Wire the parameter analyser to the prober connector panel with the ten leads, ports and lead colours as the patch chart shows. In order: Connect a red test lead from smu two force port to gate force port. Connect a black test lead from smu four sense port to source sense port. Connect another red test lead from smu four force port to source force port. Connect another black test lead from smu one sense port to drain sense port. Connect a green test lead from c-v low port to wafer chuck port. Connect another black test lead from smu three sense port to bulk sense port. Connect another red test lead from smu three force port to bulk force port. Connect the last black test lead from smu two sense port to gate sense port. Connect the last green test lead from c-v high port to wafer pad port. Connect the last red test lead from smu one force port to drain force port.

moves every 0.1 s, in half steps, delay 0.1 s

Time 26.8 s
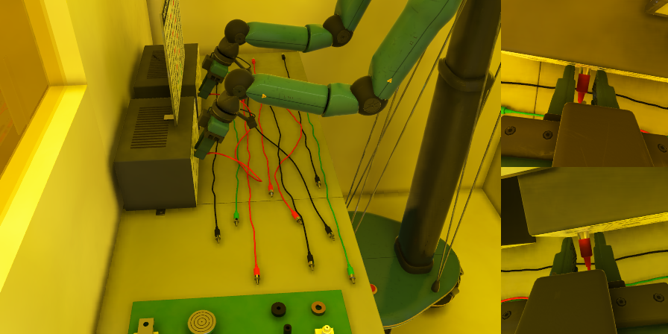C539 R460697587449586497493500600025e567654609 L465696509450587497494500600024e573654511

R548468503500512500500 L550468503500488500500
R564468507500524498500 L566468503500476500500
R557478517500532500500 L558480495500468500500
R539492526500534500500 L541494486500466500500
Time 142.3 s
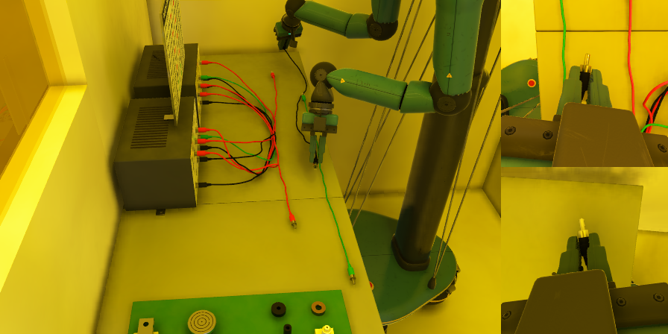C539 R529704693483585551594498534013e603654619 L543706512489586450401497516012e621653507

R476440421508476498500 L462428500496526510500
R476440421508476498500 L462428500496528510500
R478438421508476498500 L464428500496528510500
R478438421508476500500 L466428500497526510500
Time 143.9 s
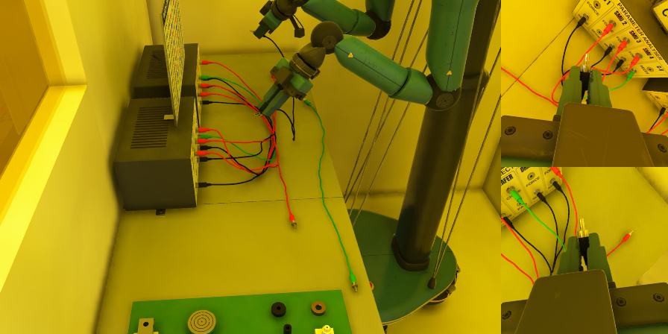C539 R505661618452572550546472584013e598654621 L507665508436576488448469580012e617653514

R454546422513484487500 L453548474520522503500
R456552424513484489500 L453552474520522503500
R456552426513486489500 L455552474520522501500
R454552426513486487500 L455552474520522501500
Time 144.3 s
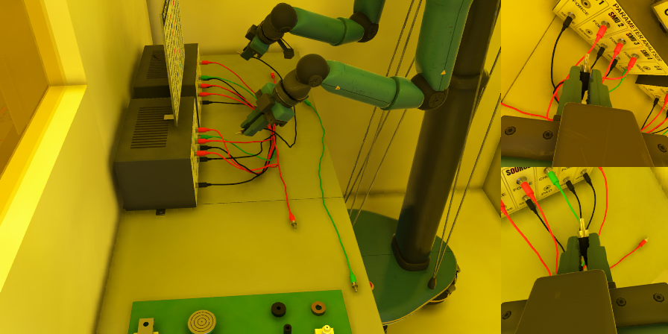C539 R494672601453571553532458585013e587653614 L496676502434575511463456582012e610654515

R454552426515484487500 L453552474520520501500
R454552426515484487500 L453554476518520501500
R456552426513486487500 L455554482518522501500
R455556434511484489500 L460554496514520501500
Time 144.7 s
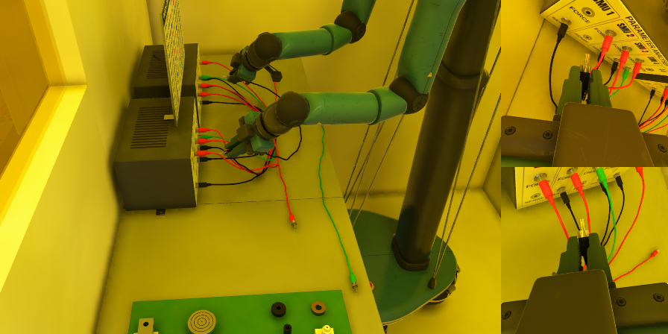C539 R484684585455569556518445582013e575648603 L485688496437571532477444579012e597654510

R455560448511482489500 L463556510508518500500
R459566482508482492500 L471554525504514500500
R463568518502484496500 L476550535502512500500
R468568540498484498500 L478550541500512500500
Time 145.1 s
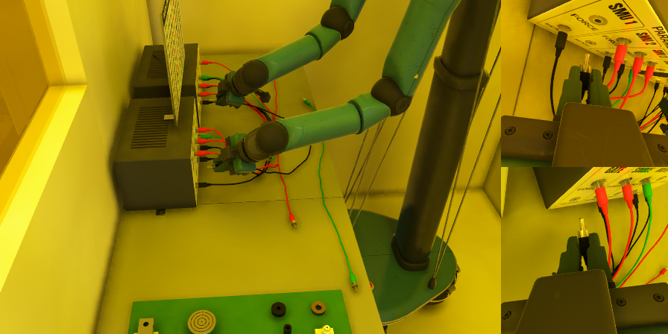C539 R474698576453568556504438578013e564641592 L477700499442568545487438578012e585651505

R472562549498484500500 L478548541500512500500
R478554543500488502500 L480542535498510500500
R484540531500490502500 L485530523498506500500
R491522518 L493516512500504500500
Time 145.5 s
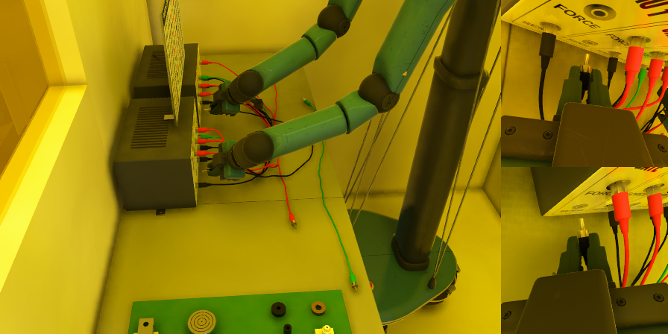C539 R468711586447568551496438578013e562642596 L473711508446568549494439579012e578649504

hold
hold
hold
hold
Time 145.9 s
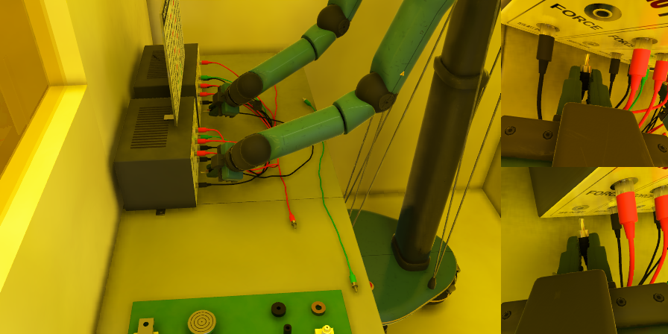C539 R468712587446568550495438578013e561642597 L472712508446568550495438579012e576648504

hold
R492500502 L492502502
R486498501 L486502503500500498500
R486498499 L486500501
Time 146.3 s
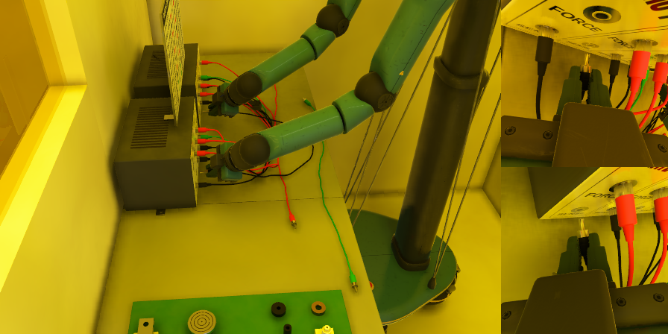C539 R467712587446568550495438578013e561642597 L471712509447568550495438579012e575648504

R490500499 L488500499
R492500502 L490500499
R490498499 L490498499
R488500499 L486496499
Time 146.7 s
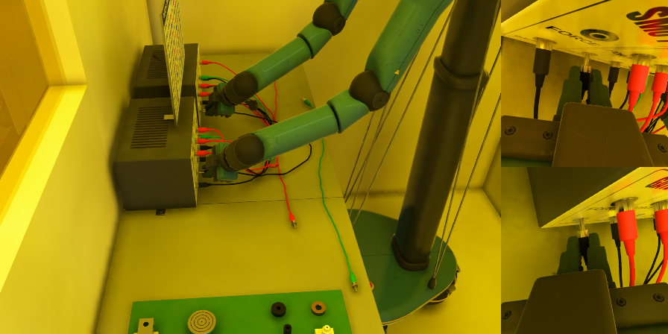C539 R464712587446568550495438578013e558640596 L469712509448569550494438579012e572647503

R486500499 L480498497
R486498499 L480498497
hold
hold
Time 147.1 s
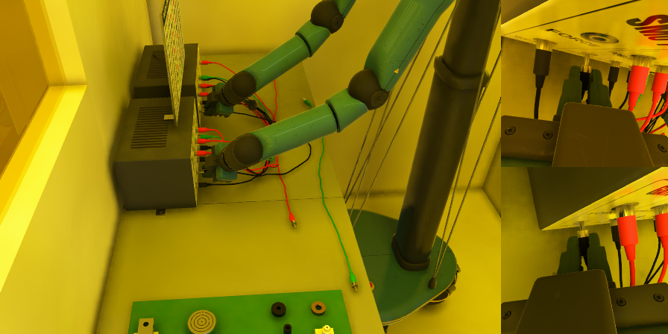C539 R463712587447568550495438579013e555638595 L469712509449569551494438578012e570645502

hold
L494500500
L506502500
L510502501
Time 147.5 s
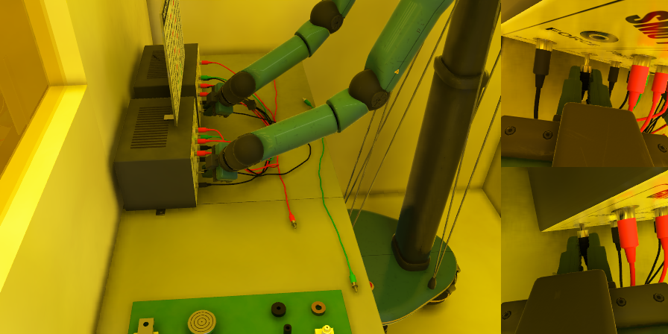C539 R463712587447568550495438579013e555638595 L469712509448569550494439579012e571646503

hold
L500498500
L494500500
L492500500
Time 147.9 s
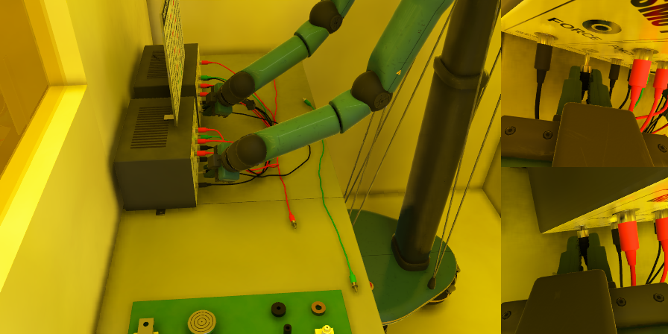C539 R462712587447568550495438579013e555638595 L470713509447569550495439579012e573647503

L490500499
L488500499
L486498499
R498500500500500500500 L484498499
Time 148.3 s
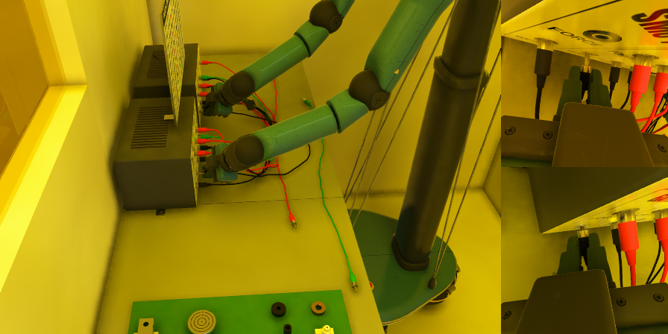C539 R462712587446568550495438579013e555638595 L469713509448569550495438579012e571646503

hold
hold
L498500500
L506500500
L510496502
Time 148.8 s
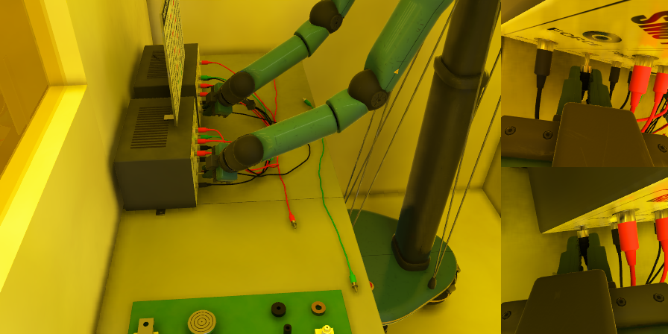C539 R462712587447568550495438579013e555638595 L469713509448569550494439579012e571646503

L508492500
L500492500
L494498500
L492500500
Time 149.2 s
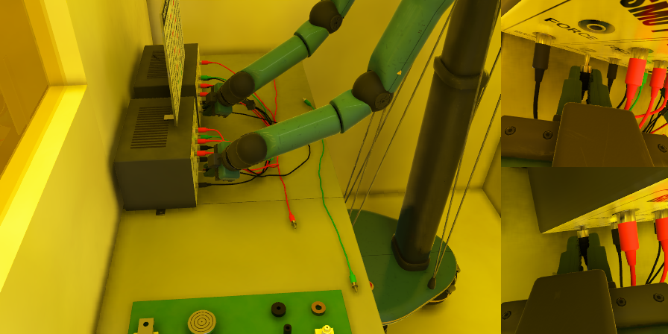C539 R462712587447568550495438579013e555638595 L470712509447569550495439579012e573647503

L490500499
L488500499
L488498499
L490498499
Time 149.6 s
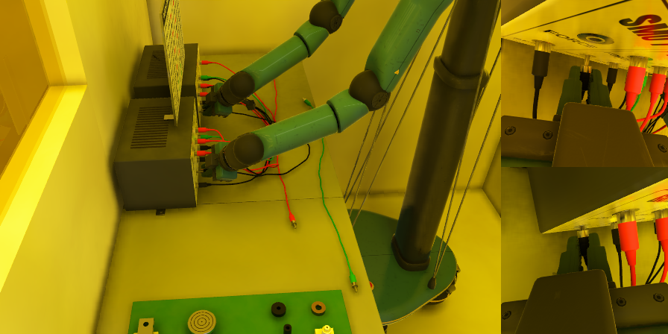C539 R462712587447568550495438579013e555638595 L468712509447569550494438579012e571646503

hold
hold
R492500500 L486500499
R486500499 L476502499500498504500
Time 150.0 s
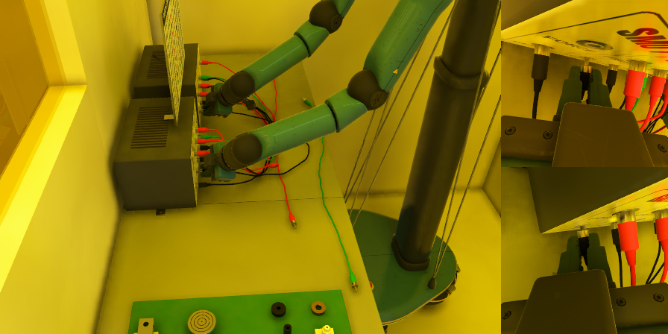C539 R462712587447568550495438579013e555638595 L468712509448569550494439579012e570646502

R478500499 L474502499
R472500499 L472502499
R472500499 L472502499
R476500499 L478502499
